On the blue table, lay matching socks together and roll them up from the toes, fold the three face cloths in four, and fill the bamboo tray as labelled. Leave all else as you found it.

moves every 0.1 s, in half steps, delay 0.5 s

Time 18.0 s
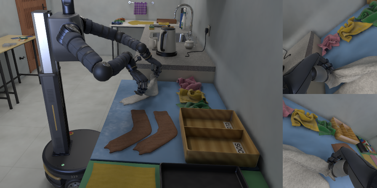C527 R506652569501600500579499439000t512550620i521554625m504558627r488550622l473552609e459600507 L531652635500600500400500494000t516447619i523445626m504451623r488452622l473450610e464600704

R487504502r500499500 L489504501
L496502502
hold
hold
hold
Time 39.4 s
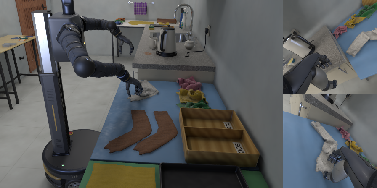C527 R493666578503600503579496562033t515522625i521570625m504571625r487571622l473574609e443590492 L477623678500600500400500497052t515487624i521420625m504419625r487419622l472417609e422585752

hold
R500502500
R500508500
R500510500
R499510498
R499508498
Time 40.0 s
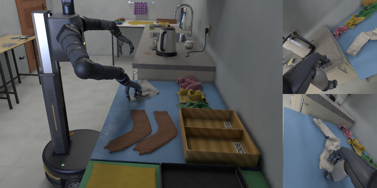C527 R493668578503600503579496562032t515523625i521570625m504570625r487571622l472573609e443591493 L477623678500600500400500497052t515487624i521420625m504419625r487419622l472417609e422585752

hold
R501506497
hold
R499504498
Rm500501500
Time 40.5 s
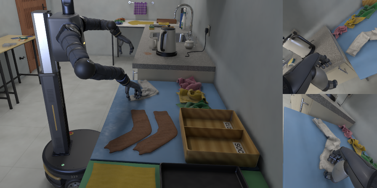C527 R493669578503600503578496562032t515523624i521570625m504570625r487571622l472573609e443592493 L477623678500600500400500497052t515487624i521420625m504419625r487419622l472417609e422585752

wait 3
R500506500
Rt500505500i500496500m500495500r500495500l500495500
hold
Ri500496500m500495500r500495500l500495500
R502504499t500506500i500496500m500495500r500495500l500495500
Rt500506500i500496500m500495500r500495500l500495500
R502504499500500500500t500506500i500496500m500495500r500495500l500495500
R499506498t500506499i500496500m500495500r500495500l500495500
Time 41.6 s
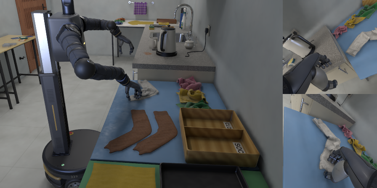C527 R493669578502600503578496562028t515524625i521568625m504567625r487568622l472569609e443592493 L477623678500600500400500497052t515487624i521420625m504419625r487419622l472417609e422585752

Rt500507499i500496500m500495500r500495500l500495500
Ri500496500m500495500r500494500l500495500
Rt500505500i500496500m500495500r500494500l500495500
Rt500504500i500496500m500495500r500494500l500495500
Rt500504500i500496500m500495500r500494500l500494500
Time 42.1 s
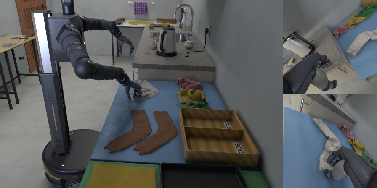C527 R493669578502600502578497562016t515530625i521562625m504560625r487560622l472562609e443592493 L477623678500600500400500497052t515487624i521420625m504419625r487419622l472417609e422585752

Rt500505500i500496500m500495500r500494500l500494500
R499506498t500505500i500496500m500495500l501495500
Rt500506500i500495500m500495500
Ri500495500m500499500
Rt500503499i500494499
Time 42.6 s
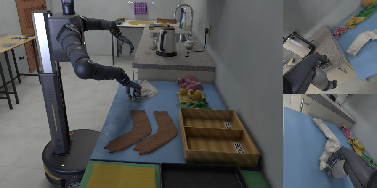C527 R493669578503600503578496562003t515536624i521556625m504554625r487552622l472555609e443592493 L477623678500600500400500497052t515487624i521420625m504419625r487419622l472417609e422585752

R498506496t501510497i499496498m500497498
Rt501516495i499493497m500494498
Rt502523492i499490496m501492497
Rt502523492i499489496
hold
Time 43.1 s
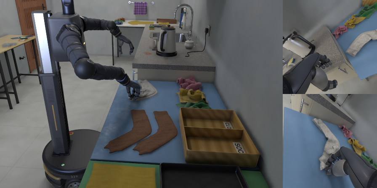C527 R493669578503600503578496562000t515537626i521552626m504551626r487547622l473549609e443592493 L477623678500600500400500497052t515487624i521420625m504419625r487419622l472417609e422585752

R499506498
hold
hold
R498498496
R494494492
R490488489
